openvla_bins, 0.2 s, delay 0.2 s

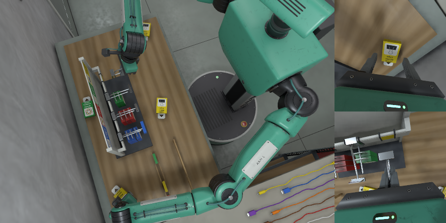R -194 -170 1037, -36 35 86, -35 -91 23, 3. L -187 385 1035, -15 9 98, -68 72 -17, 68. Base. Camera 2051, 1 -24 -97

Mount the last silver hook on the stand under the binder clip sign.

122 129 128 128 128 128 0 128 128 128 128 128 128 157 128 128 128
